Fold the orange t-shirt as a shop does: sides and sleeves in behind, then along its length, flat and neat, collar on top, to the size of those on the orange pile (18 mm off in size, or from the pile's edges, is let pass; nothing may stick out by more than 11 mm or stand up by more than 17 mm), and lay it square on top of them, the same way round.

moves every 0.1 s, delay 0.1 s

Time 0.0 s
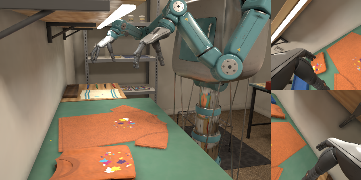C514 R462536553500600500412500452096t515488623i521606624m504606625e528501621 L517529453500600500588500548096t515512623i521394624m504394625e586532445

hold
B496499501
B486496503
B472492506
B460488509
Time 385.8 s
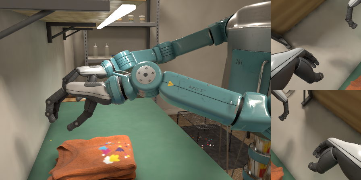C514 R450554429448582477424443467027t515526624i521568625m504568625e538522506 L460554369443582501582557499028t515475624i521432625m504431625e575539345

R500522500e503538498 L500522500e499529504
R500520500e502535498 L499520500e499528503
R500520500e502535497 L500520500e499528503
R500519500e502535497 L500519500e499528503
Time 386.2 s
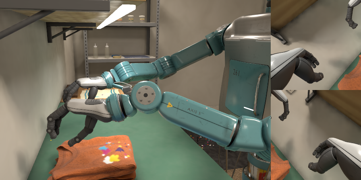C514 R450563429448582477425443467027t515526624i521568625m504568625e539540505 L460563370443582501582557499028t515475624i521432625m504431625e575552347

R500519500e502536495 L500519500e499528503
R500518500e503537494 L500517500e498528504
R500512500e502535494 L501512500e497527504
R501504500e503524493 L501504500e498517505
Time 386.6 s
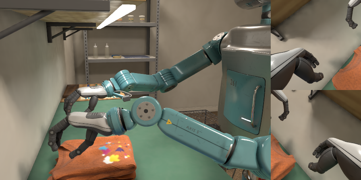C514 R450571429448582477425443467027t515526624i521568625m504568625e541555503 L460571369443582501582557499028t515475624i521432625m504431625e574565348

R501499500e504511495
Re502502497 L500498500500500501500
hold
hold
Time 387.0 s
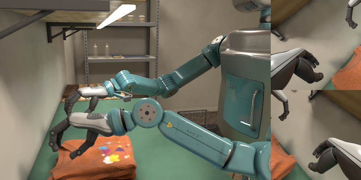C514 R451571429448582477425443467027t515526624i521568625m504568625e541561501 L460571369442582501582558499028t515475624i521432625m504431625e573569349

R498503496t500497500i500503500m500503500 L498503502500500499500t500503500i500497500m500498500
R498504491501500499500t500494500i500506500m500506500 L497504504500500498500t500506500i500494500m500494500
R497504487501500497500i500506500 L496505506500500497500
R496505486502500497500 L495505506500501496500
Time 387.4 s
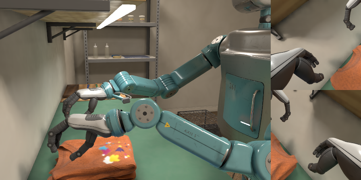C514 R450572427449583478424444467034t515522624i521572625m504572625e541561499 L459572370444583501583556499035t515478624i521428625m504428625e573569350

R496505485502499497500 L494505507500501496500
R496506483502499496500 L494506507500501496500
R495506483502500496500 L494507507500500495500
R496507484502500496500 L494507506500500495500e491490501
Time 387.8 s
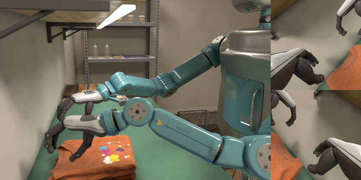C514 R448574420454586480421449465039t515520624i521574625m504574625e539558492 L457575373449586501586551498040t515480624i521426625m504426625e569566352

R496507485502499495500 L494507506500501495500e491489498
R496507486502499495500 L495507505500501495500e491489499
R496507488502499495500 L495508505500501495500
R497507491502499496500 L496508504500501495500
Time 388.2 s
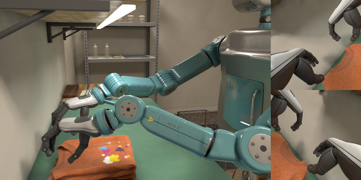C514 R446578414460590482418456462039t515520624i521574625m504574625e536554484 L455578376456590501590544497040t515480624i521426625m504426625e566562353

R498507494502499496500 L497508503500501495500
R499507496502500496500 L499508502500501495500
R500507498 L499507501
R500507499 L500507500
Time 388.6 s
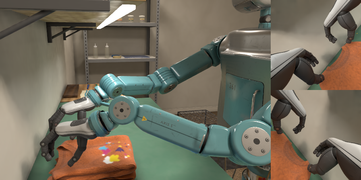C514 R446581411466593484416462461039t515520624i521574625m504574625e535550479 L454581377463593502593538496040t515480624i521426625m504426625e563559355

R500507500 L500508500
R500507500 L500507500
R500507500 L500506500
R500506500 L500506500
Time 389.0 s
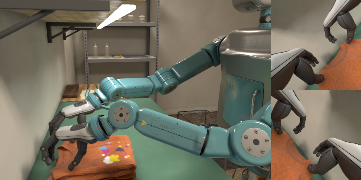C514 R446584411466593484416462461039t515520624i521574625m504574625e536550478 L454584377463593502593537496040t515480624i521426625m504426625e563560355

R500506501 L500505500
R500505501 L500505500
R500504500 L500504500
R500504500 L500504500
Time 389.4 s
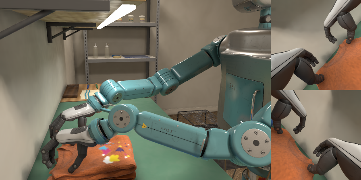C514 R446586411466593484416462461039t515520624i521574625m504574625e536551478 L454587377463593502593538496040t515480624i521426625m504426625e564561355

hold
Rt500499501
hold
hold
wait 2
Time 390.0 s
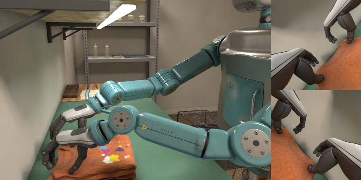C514 R446587411466593484416462461040t515519624i521574625m504574625e537551478 L454587377463593502593537496040t515481624i521426625m504426625e564561356

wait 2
Rt500499499 Lt500501500
hold
R499500500 L499500499
L498500499
R499500499
R498500499 L497500500
R498500500 L496500499t500500501
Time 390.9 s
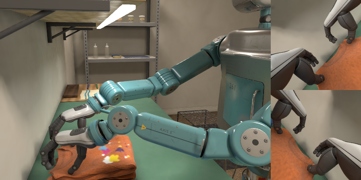C514 R446587411466593484416462461041t515519624i521574625m504574625e536551477 L453587377463593502593537496041t515481624i521426625m504426625e563560356

R498500500t499501501 L496500499
R498500500 L497501499
R498500499 L497501499
R498500499 L497501499
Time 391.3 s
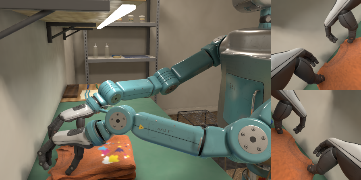C514 R445587411466593484416462461040t515519625i521574625m504574625e536550477 L452587376463593502593537496041t515482625i521426625m504426625e562559356

R498500500 L496500499t500499499
R498500500 L496500499
R498500500
R498500500t500500499 L498500499
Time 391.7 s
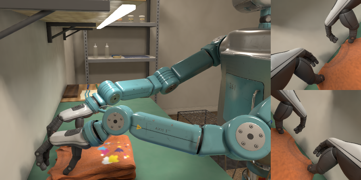C514 R444586411466593484416462461040t515519625i521574625m504574625e536549476 L450587376463593502593537496040t515481624i521426625m504426625e561558357

L498500499t500499500
hold
Rt501500500
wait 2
R500498500 L500498500
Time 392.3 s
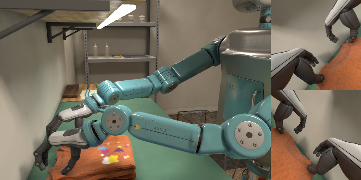C514 R443586411466593484416462461040t515519624i521574625m504574625e536549475 L450587376463593502593537496039t515480624i521426625m504426625e561557357

R500495500 L500496500t499500500
R500493500 L501493500t499501500
R500492500 L501492500t500501500
R501491500 L501491500
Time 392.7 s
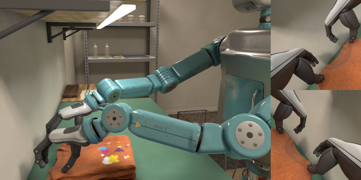C514 R444584411466593484416462461040t515519624i521574625m504574625e536549476 L450585376463593502593537496040t515480624i521426625m504426625e561557357

R501489500 L500489500
R501488501500500498500 L500488500500499498500
R501487501501501497500 L500487499500499496500
R501487503502502497500 L501486498500498495500
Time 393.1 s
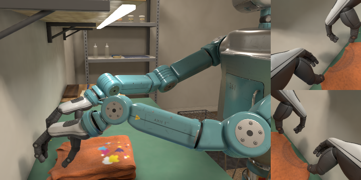C514 R444580411467593485415464461040t515519624i521574625m504574625e535548477 L450580376464593501593536496040t515481624i521426625m504426625e560556356

R501487505502502496500 L502486495500498495500
R501487508502502495500 L502486494500498494500
R502486509502502495500 L502486492500498494500
R502487511502501496500e495491508 L503486491500498494500
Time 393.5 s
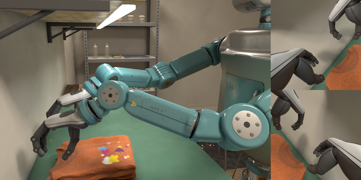C514 R445574414472595488412470463040t515519624i521574625m504574625e533544477 L451574374472596501596528499040t515481624i521426625m504426625e557551356

R502488512502501496500e495492509 L503487490500498495500
R502489511501502496500e496493507 L503488490500499495500
R501490511501502497500e497495506 L503489490500499496500
R501491509501501497500e497496505 L503490492500499496500
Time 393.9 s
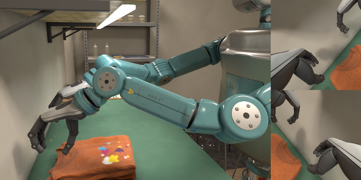C514 R446569419478597491410476464040t515519624i521574625m504574625e531541480 L453569369479598500598521501040t515481624i521426625m504426625e555546355

R501493508501501498500 L503492494500499497500
R501496505 L501496496500499498500
R500498502501500499500 L500498498
hold
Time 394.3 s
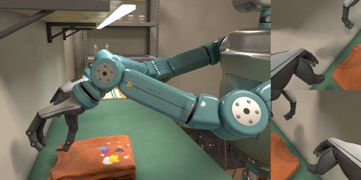C514 R446567422480598492409478465040t515519624i521574625m504574625e531540483 L454566367483599500598517503040t515481624i521426625m504426625e554543354

R500500499500500500500
hold
hold
R500502500499498501500t500497500i500503500m500503500 L499502500501502502500t500503500i500497500m500497500
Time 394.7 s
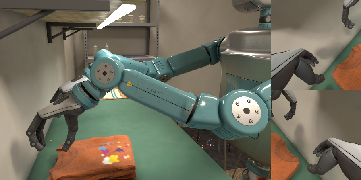C514 R446566422480598493409479465040t515519624i521574625m504574625e531540482 L454566367483599500598517503040t515481624i521426625m504426625e554543354

R499504500498495503500t500491500i500509500m500509500 L499504499501504504500t500508500i500491500m500492500
R498505500497494504500t500490500i500510500m500510500 L498505499501506505500t500510500i500491500m500491500
R498505499497493504500i500507500 L498505499501507505500i500493500m500493500
R498506500496492504500 L498506499502508506500t500504500
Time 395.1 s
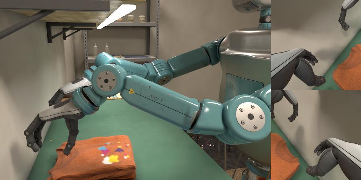C514 R446568421477596488412474459056t515511624i521583625m504583625e531542484 L453568367478597502597523496056t515488624i521418625m504418625e555546353

R498507500496492505500 L498507499502509507500
R498508500496491506500 L498509499502510507500
R498509499495490506500 L497509499502510508500
R498509499495489506500 L497510499502510508500
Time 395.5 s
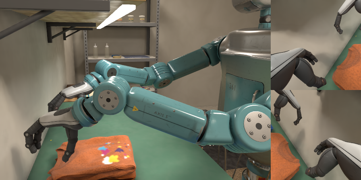C514 R445571421471594479421465450060t515509624i521584625m504584625e532546488 L452571367469595509593532484060t515491624i521416625m504416625e558549350

R498510500495489506500 L498509499502511509500
R498510500495489506500 L499510499502511509500
R499511500495488506500 L499511499503511509500
R499511500495488507500 L498511499503512509500
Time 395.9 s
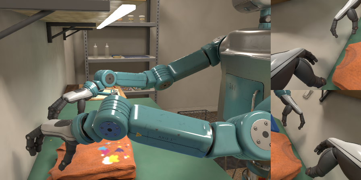C514 R444575420468589468434454441060t515509624i521584625m504584625e533549491 L450575367459589518585545471060t515491624i521416625m504416625e560552348

R498511501495489507500 L498511499502512509500
R499511500495490506500 L499510500501510508500
R500511500496492505500 L500511500501508507500
R500510499498495503500 L500511501501505504500
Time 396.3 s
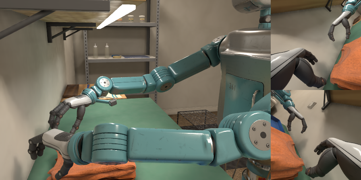C514 R443580420466583456448444435060t515509624i521584625m504584625e534551490 L450579367452583528573555460060t515491624i521416625m504416625e560552350

R500510499 L500511502
R500510499 L499510501
R501511499 L499510501
R500510499 L500509501
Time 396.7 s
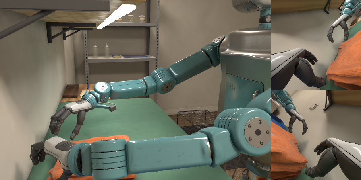C514 R443584420466582454451443434060t515509624i521584625m504584625e535551486 L449584367451582530571558459060t515491624i521416625m504416625e558551352

R500509499 L501510501
R500508499 L500509500
R500508500 L500508500
R500507500 L500506501
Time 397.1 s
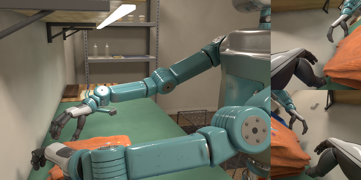C514 R443588419466582454451443434060t515509624i521584625m504584625e535551484 L449588368451582530571557459060t515491624i521416625m504416625e557550354

R500505500 L500505501
R500503499 L500503500
hold
hold
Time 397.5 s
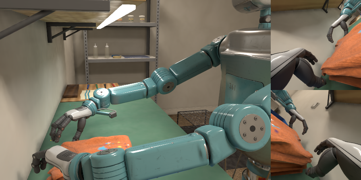C514 R443590419466582454451443434060t515509624i521584625m504584625e535551482 L450590368451582530571557458060t515491624i521416625m504416625e556549355

hold
R500499500
R500498499 L499499501
R501499498 L499498503
R501498497 L499498504
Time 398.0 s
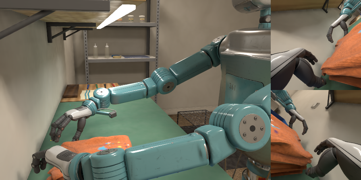C514 R443590419466582454451443434060t515509624i521584625m504584625e535551482 L449590368451582530571557458060t515491624i521416625m504416625e556549355

R501498496 L500499503
R500498496 L500498504
R501498496 L500498504
R501498496 L500499504
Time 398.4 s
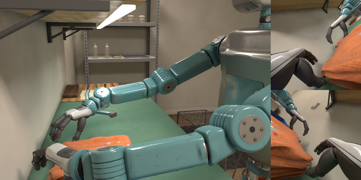C514 R444589417466582454451443434060t515509624i521584625m504584625e535551482 L449589370451582530571557458060t515491624i521416625m504416625e557550355

R501499496 L500499504
R501499495 L499499505
R501499496 L499499505
R501498496 L500499505
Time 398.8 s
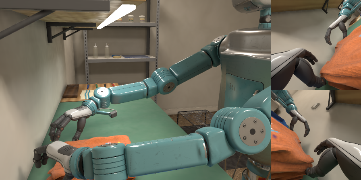C514 R444588416465582455451443434060t515509624i521584625m504584625e535551481 L449588371451582529571557458060t515491624i521416625m504416625e557551355

R502498495 L501499504
R502499495 L500499504
R501500496 L500500504
R501500496499500500500t502502501 L500500505
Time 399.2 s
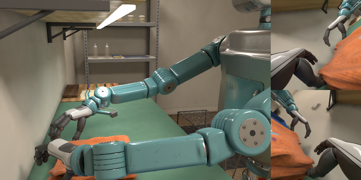C514 R445587414465582455451443434061t513508624i521584625m504584625e535551481 L449588373451582529571557458060t514491624i521416625m504416625e558552356

R501500496 L500500504
R501501496t504504501 L500500504t504498500
R501501497 L500501502t502498500
Lt501499500
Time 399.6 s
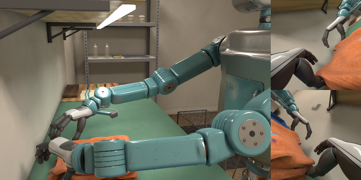C514 R445587413466582454451443434060t515510625i521584625m504584625e536551480 L449587375451582529571557458060t515491624i521416625m504416625e558553356

hold
Rt499499499
hold
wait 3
R499500502 L500500498
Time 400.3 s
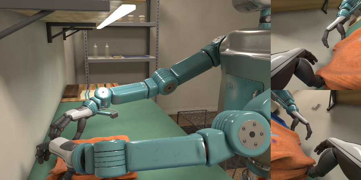C514 R445587412465582454451442435060t515509624i521584625m504584625e536551480 L449588375451582530571557458060t515490624i521416625m504416625e558553356

R498500504 L500500496
R498500505 L500500495
R498500505 L501500494
R499500505 L501500494
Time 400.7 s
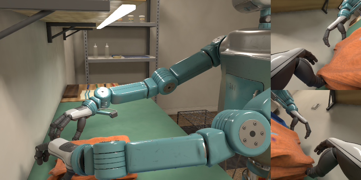C514 R444587414465582454451442435060t515509624i521584625m504584625e535551481 L449588373451582530571557459060t515490624i521416625m504416625e558553356

R499500506 L501500494
R499500506 L502499494
R500500507 L502499494
R501499506 L503499495
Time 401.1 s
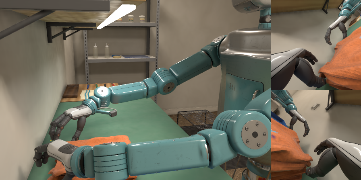C514 R444587416465582454451442435060t515509624i521584625m504584625e535551482 L450587371451582530571557458060t515490624i521416625m504416625e558553355

R501497506 L503497495
R502492506 L504492496
R503486506 L505486497
R504482506e499501520 L506483498e509505487
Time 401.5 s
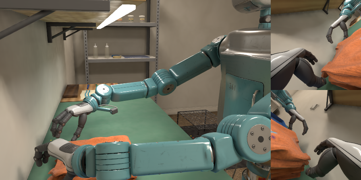C514 R445585419465582454451442435060t515509624i521584625m504584625e536553486 L451585369451582529571557458060t515490624i521416625m504416625e560554352

R505482505501501500500e498498520 L506482498500499499500e509503486
R504484504503504497500 L505484498499495496500
R503486503505508494500 L505486499498491492500
R503487503505511492500 L504487499497489490500
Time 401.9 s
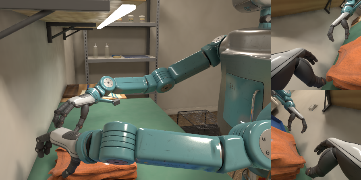C514 R447578421466584458447446435060t515509624i521584625m504584625e535553494 L454578368453584526575554461060t515490624i521416625m504416625e564556347

R503487502505512492500 L503487499497489490500
R501488502506512492500 L503488499498489490500
R501488502506511493500 L503488499498489490500
R501489502505511493500 L502489498498489491500
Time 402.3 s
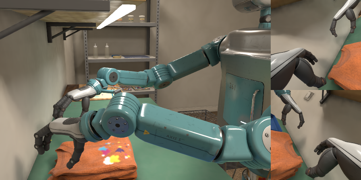C514 R448573423470591471431458441060t515509624i521584625m504584625e534549497 L456573367463592515587540472059t515490624i521416625m504416625e564554344

R501491502505510494500 L502490499498490491500
R501492502505510494500 L502491499498491492500
R500492501505509494500 L502492499498491493500
R500494500505508495500 L502494499498492493500
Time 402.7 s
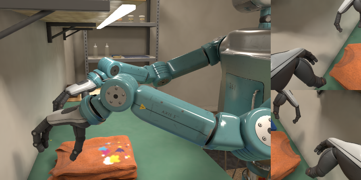C514 R448569424475595482419469450060t515509624i521584625m504584625e532546494 L457569366473596507595528485059t515490624i521416625m504416625e561550345

R500494500504507495500 L501495500498493493500
R500496501503506496500 L501495500498494494500
R500496501503505497500 L501496500498495495500
R501498500502503498500 L500498499499497497500
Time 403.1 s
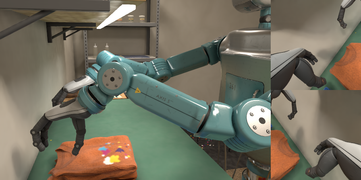C514 R448567425480597490412477457060t515509624i521584625m504584625e530541490 L458567365481598502598519494059t515490624i521416625m504416625e558546347

hold
hold
L500500501
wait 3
L500501501
hold
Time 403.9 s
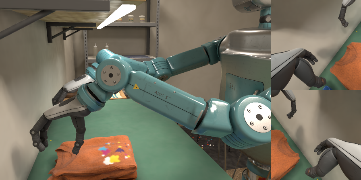C514 R448566425481598491412479459060t515509624i521584625m504584625e530540489 L458566365483599501598517496059t515490624i521416625m504416625e557545348

hold
hold
Lt504498501i500496500m500499500
Lt529484499i501481497m500488502
Lt550459487i503463489m500464498
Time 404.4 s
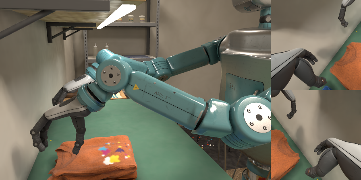C514 R448566425481598491412479459060t515509624i521584625m504584625e530540489 L458567366483599501598517496060t518490625i521414626m504415625e557545348

Lt551437469i504454480m500450491
Lt523427455i504465480m501451482
Lt492439459i503478483m501469483
Lt484464475i502488489
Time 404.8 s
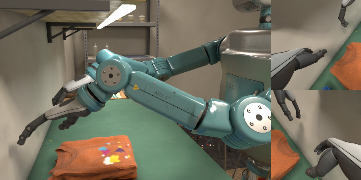C514 R448566425481598491412479459060t515509624i521584625m504584625e530540489 L458567366483599501598517496043t574422591i525366606m504361615e557545348

Lt489486490i499497498m500497497
Lt496506505i493521517m499523513
Lt493522513i490555529m499570514
Lt482536513i493581523m501596481
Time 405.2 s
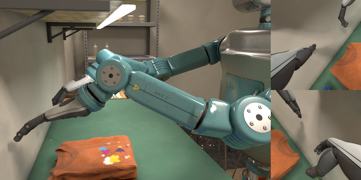C514 R448566425481598491412479459060t515509624i521584625m504584625e530540489 L458567366483599501598517496019t558401579i522370610m504365617e557545348

Lt470545502i497572508m502578455
Lt471536495m503537453
Lt480525494i500515497
Lt489512497m500501492
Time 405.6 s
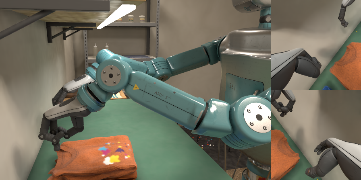C514 R448566425481598491412479459060t515509624i521584625m504584625e530540489 L458567366483599501598517496000t529447585i517448625m506456579e557545348

Lt497503498
R500503500 L500503500t497502498i501504499
R499511500e501518495 L499511500t498502498m500500499e498515503
R499521499500500499500e500533491 L499520500e496528505
